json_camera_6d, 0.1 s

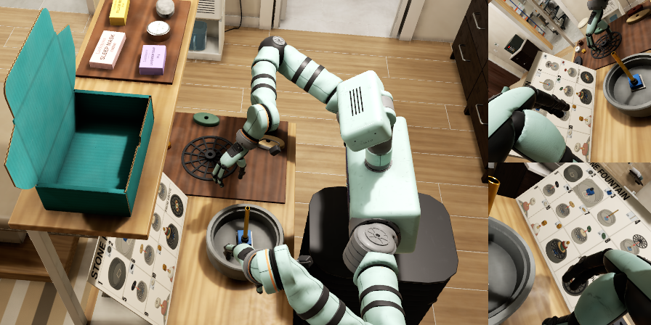R -38 46 1497, -3 72 69, -90 29 -34, 46, tips 13 10 104, 20 69 105, 5 69 106. L 3 231 1144, -5 63 78, 59 65 -49, 81, tips 13 10 103, 18 -89 104, 3 -90 105. Base. Camera 1345, 4 -63 -78
{"right": {"position": [-0.038, 0.046, 1.497], "rotation": [0.443, 0.632, -0.636, -0.896, 0.286, -0.339], "gripper": 0.046, "thumb": [0.013, 0.010, 0.104], "index": [0.020, 0.069, 0.105], "middle": [0.005, 0.069, 0.106]}, "left": {"position": [0.003, 0.231, 1.144], "rotation": [0.807, -0.435, 0.400, 0.589, 0.646, -0.486], "gripper": 0.081, "thumb": [0.013, 0.010, 0.103], "index": [0.018, -0.089, 0.104], "middle": [0.003, -0.090, 0.105]}, "base": [0.000, 0.000, 0.000]}

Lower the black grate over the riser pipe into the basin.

{"right": {"position": [-0.057, 0.013, 1.536], "rotation": [0.550, 0.529, -0.646, -0.834, 0.383, -0.397], "gripper": 0.048, "thumb": [0.013, 0.009, 0.104], "index": [0.020, 0.069, 0.105], "middle": [0.005, 0.070, 0.106]}, "left": {"position": [0.004, 0.231, 1.144], "rotation": [0.807, -0.435, 0.400, 0.589, 0.645, -0.487], "gripper": 0.081, "thumb": [0.013, 0.010, 0.103], "index": [0.018, -0.089, 0.104], "middle": [0.003, -0.090, 0.105]}, "base": [0.000, 0.000, 0.000]}
